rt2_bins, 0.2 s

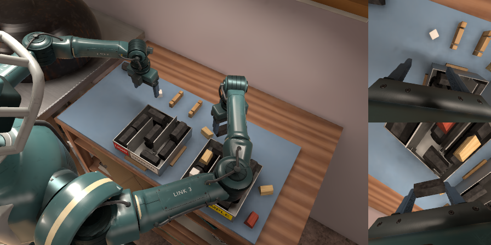R 577 -275 139, 1 0 -100, -83 56 -1, 70. L 572 77 127, 11 1 -99, 4 -100 -1, 87. Base. Camera 5 -464 944, 50 32 -80, 55 -83 1

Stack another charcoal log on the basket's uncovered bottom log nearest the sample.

0 107 149 136 128 129 148 107 147 158 125 129 118 133 54 128 128 128
